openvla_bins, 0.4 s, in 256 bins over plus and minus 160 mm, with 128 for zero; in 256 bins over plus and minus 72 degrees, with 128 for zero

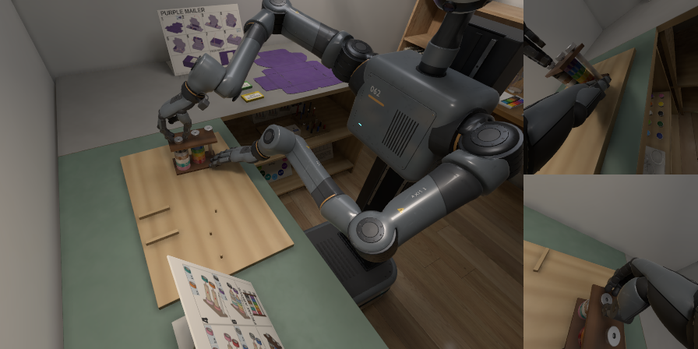R -253 -117 816, -5 70 71, -100 -1 -7, 22, tips 14 27 123, 25 65 125, 6 67 125, -14 42 56. L -68 -10 928, -11 68 72, 93 32 -16, 28, tips 58 -103 74, 33 -143 96, 6 -153 101, -22 -144 97. Base. Camera 660, 5 -70 -71

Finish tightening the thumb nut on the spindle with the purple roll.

136 116 124 132 82 81 93 130 126 128 128 131 128 128 130 128 128 127 135 128 128 128 128 128 128 34 128 128 128 128 128 128 128 128 128 128 128 128 128 128 128
